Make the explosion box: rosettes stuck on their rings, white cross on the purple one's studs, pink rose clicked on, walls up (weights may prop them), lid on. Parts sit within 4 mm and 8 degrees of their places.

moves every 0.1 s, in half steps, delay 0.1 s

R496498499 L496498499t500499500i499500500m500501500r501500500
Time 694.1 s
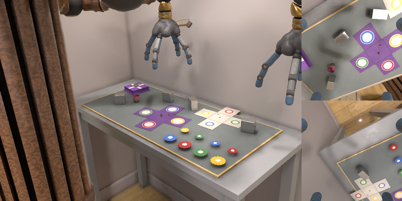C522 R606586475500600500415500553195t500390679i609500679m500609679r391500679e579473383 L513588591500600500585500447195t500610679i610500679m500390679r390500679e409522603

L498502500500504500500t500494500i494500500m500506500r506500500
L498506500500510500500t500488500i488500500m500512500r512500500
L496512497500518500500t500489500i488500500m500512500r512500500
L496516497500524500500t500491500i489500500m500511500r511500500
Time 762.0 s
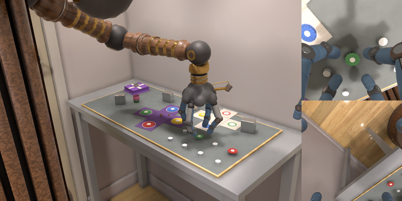C522 R605586408499600500436500577195t500390679i609500679m500609679r391500679e551473329 L536631504500600500579500439061t500541679i541500679m500460679r460500679e459557575

hold
hold
L500514500t500498500i497500500m500502500r503500500
L500528500t500492500i492500500m500508500r509500500
L498528502t500488500i488500500m500511500r512500500
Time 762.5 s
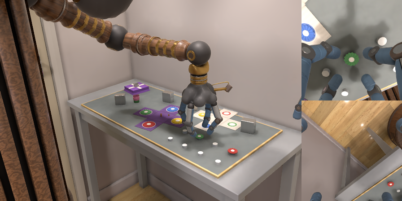C522 R605586408500600500436500577195t500390679i609500679m500609679r391500679e551473329 L536633504500600500579500439061t500540679i540500679m500460679r460500679e459557575

L496520501t500488500i488500500m500512500r513500500
L496510499t500488500i488500500m500512500r513500500
Lt500488500i487500500m500512500r513500500
Lt500499500i497500499m500502499r503500499
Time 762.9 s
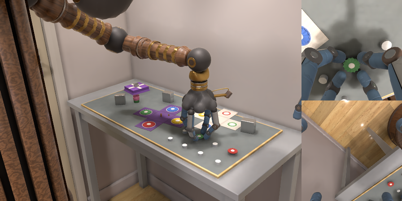C522 R605586408499600500436500577195t500390679i609500679m500609679r391500679e551473329 L536638504500600500579500439033t500526679i527500679m500473679r474500680e458559574

Lt500499498i496500497m500503497r505500496
hold
Lt500496499i495500498m500505499r506500498
hold
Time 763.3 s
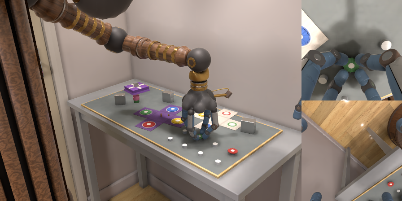C522 R605586408500600500436500577195t500390679i609500679m500609679r391500679e551473329 L536638504500600500579500439024t500522678i522500678m500478677r479500678e458559574

Lt500498500m500503500
Lm500503499
Lr504500498
Lt500499499i498500499
hold
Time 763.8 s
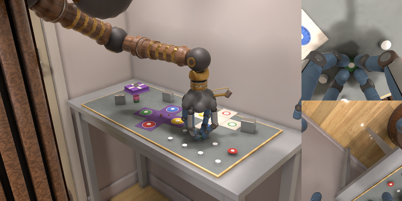C522 R605586408500600500436500577195t500390679i609500679m500609679r391500679e551473329 L536637504500600500579500439019t500519677i519500677m500480677r482500678e458559574

Lm500502499
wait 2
L500498502e501506494
L500494502
L498488500
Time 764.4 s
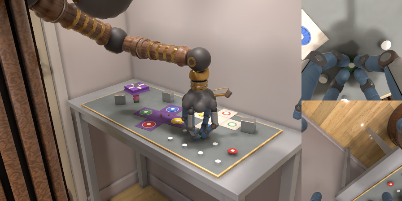C522 R605586408500600500436500577195t500390679i609500679m500609679r391500679e551473329 L536637504500600500579500439018t500519677i519500677m500481677r481500678e458559574

L496486499t500500501
L496490499
hold
hold
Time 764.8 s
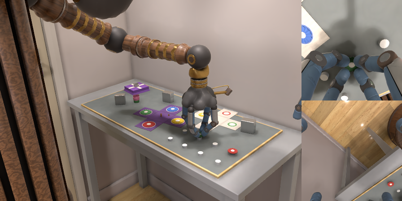C522 R605586408499600500436500577195t500390679i609500679m500609679r391500679e551473329 L536635504500600500579500439017t500519678i519500677m500482677r481500678e458559574

hold
L505488507500506500500
L517480512500516500500
L533486523500530500500
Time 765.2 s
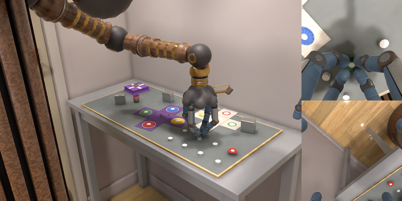C522 R605586408500600500436500577195t500390679i609500679m500609679r391500679e551473329 L537633505500600500577500436017t500519678i519500677m500482677r481500678e459558574

L548496533500544500500
L557500540500550500500
L557502540500552500500
L555502540500552498500
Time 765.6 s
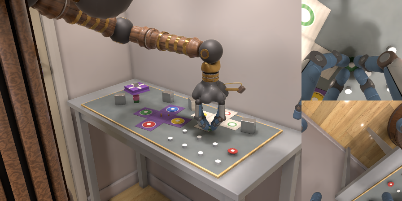C522 R605586408500600500436500577195t500390679i609500679m500609679r391500679e551473329 L548633513499600500551501414017t500519678i519500677m500482677r481500678e465550575

L555502540498552498500e528478488
L555502540498552498500e528482484
L555502538500552498500e533480478
L555500538500550498500
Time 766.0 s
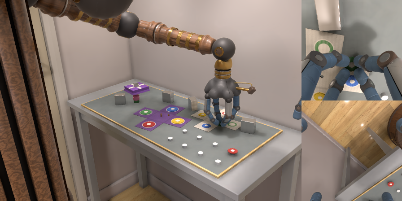C522 R605586408500600500436500577195t500390679i609500679m500609679r391500679e551473329 L560634520499600500518500402017t500519678i519500677m500482677r481500678e471544572

L550500535500546498500
L537500527500536498500
L524498517500524498500
L511498510500512498500
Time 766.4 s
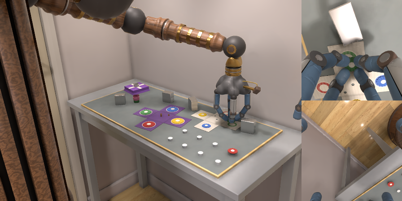C522 R605586408499600500436500577195t500390679i609500679m500609679r391500679e551473329 L572634528499600500482500402017t500519678i519500677m500482677r481500678e478539568

hold
hold
hold
hold
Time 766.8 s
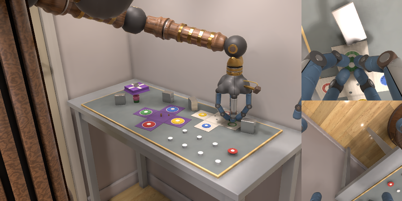C522 R605586408500600500436500577195t500390679i609500679m500609679r391500679e551473329 L573634529500600500479500402017t500519678i519500677m500482677r481500678e479539567

L496508499
L498516500
L498518500
L498516502
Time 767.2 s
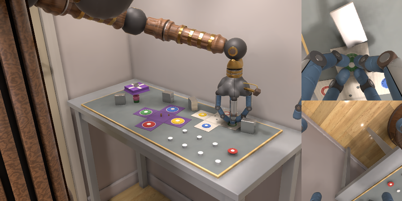C522 R605586408499600500436500577195t500390679i609500679m500609679r391500679e551473329 L573637529500600500479500402017t500519678i519500677m500482677r481500678e479540567

hold
hold
L496498499
hold
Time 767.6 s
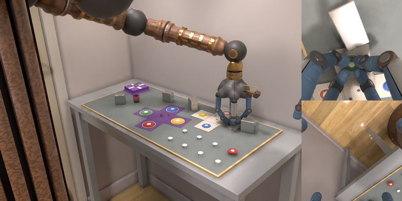C522 R605586408500600500436500577195t500390679i609500679m500609679r391500679e551473329 L573639529500600500479500402017t500519678i519500677m500482677r481500678e479541566

hold
Lt500501500i499499500m500499500r501500499
Lt500503500i502499501m500497501r498500500
L498492500t500504501i503500502m500496502r496500501
L496486499
